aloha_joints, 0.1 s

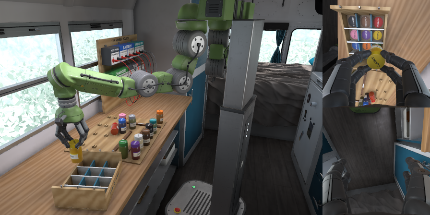R joints 80 -17 78 56 111 159 29, 150 -593 170, 0 0 -100, 100 2 0, 126, tips 18 -74 147, 18 74 147, -18 74 147, -18 -74 147. L joints 63 20 62 28 124 142 -92, 319 665 197, 0 -2 -100, 89 46 -1, 18, tips 19 16 147, 18 -18 146, -18 -17 146, -18 16 146. Torso joints 703. Base. Camera -350 1139 634, 48 -79 -37, -85 -52 0
[1.102, 0.344, 1.081, 0.482, 2.173, 2.486, -1.599, 0.14, 0.019, 0.016, 0.147, 0.018, -0.018, 0.146, -0.018, -0.017, 0.146, -0.018, 0.016, 0.146, 1.398, -0.301, 1.358, 0.975, 1.929, 2.772, 0.508, 1.00, 0.018, -0.074, 0.147, 0.018, 0.074, 0.147, -0.018, 0.074, 0.147, -0.018, -0.074, 0.147, 0.703, 0.000, 0.000, 0.000]

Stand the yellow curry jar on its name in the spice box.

[1.144, 0.450, 0.946, 0.478, 2.234, 2.397, -1.578, 0.03, 0.018, -0.002, 0.139, 0.018, 0.007, 0.135, -0.018, 0.009, 0.134, -0.018, -0.008, 0.135, 1.397, -0.299, 1.355, 0.977, 1.930, 2.771, 0.509, 1.00, 0.018, -0.074, 0.147, 0.018, 0.074, 0.147, -0.018, 0.074, 0.147, -0.018, -0.074, 0.147, 0.703, 0.000, 0.000, 0.000]
